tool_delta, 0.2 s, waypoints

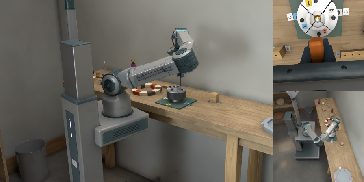R 222 570 1935, -1 100 0, -75 -1 67, 17. Base. Camera 720, -1 32 95, 100 4 0

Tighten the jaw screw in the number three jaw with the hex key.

R500500504500500500483
